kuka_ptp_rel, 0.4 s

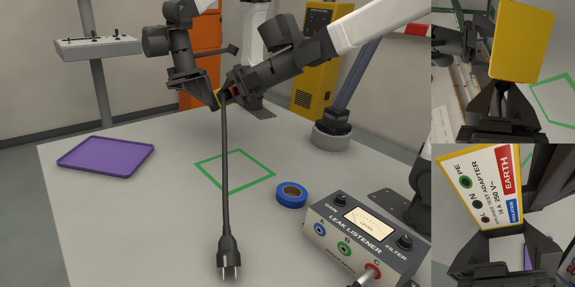R joints 9 2 114 64 63 36, 283 -164 952, -7 45 -89, 48 80 37, 64. L joints 65 0 125 -1 111 89, 272 -111 988, 65 -55 -52, -23 52 -83, 25. Camera 578 476 1232, -38 -78 -50, -91 42 2

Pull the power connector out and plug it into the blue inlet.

R: PTP_REL {A1 -0.17, A2 0.00, A3 -0.12, A4 0.55, A5 0.01, A6 -0.29}
R: GRIP(54.0)
L: PTP_REL {A1 0.40, A2 0.00, A3 0.02, A4 -0.15, A5 0.51, A6 0.37}
L: GRIP(15.1)
